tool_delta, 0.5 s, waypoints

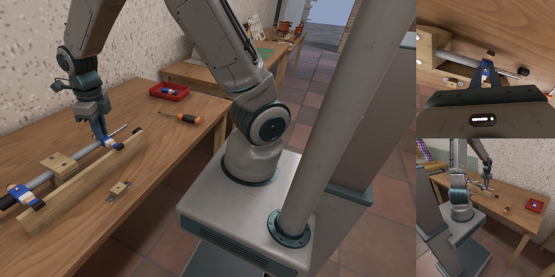R -313 394 547, 0 100 1, 6 -1 100, 18. Base. Camera 490, 2 59 81, 100 -3 0

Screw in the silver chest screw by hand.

R500500501500501369500 B500500500
